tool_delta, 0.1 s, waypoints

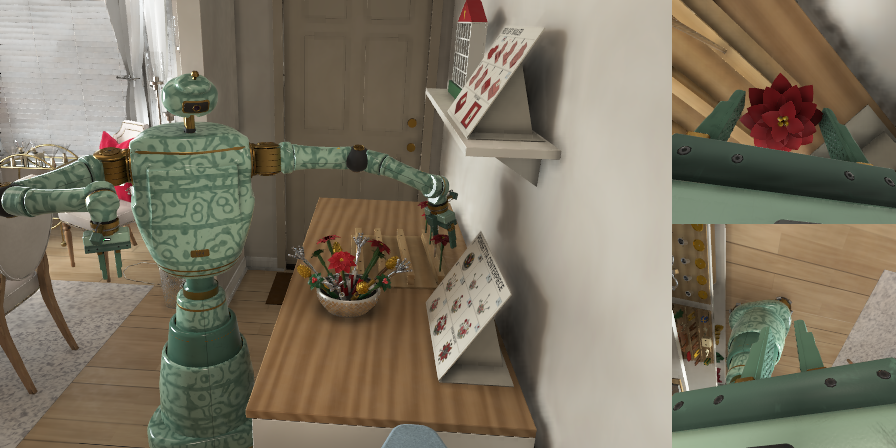R -584 645 1316, 1 100 0, -93 1 -36, 25. L 391 705 1750, 26 96 14, 48 0 -88, 84. Base. Camera 1691, 1 35 94, 100 -2 0

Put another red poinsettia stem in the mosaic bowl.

R500500500500500500500 L510501463500500499496 B500500500
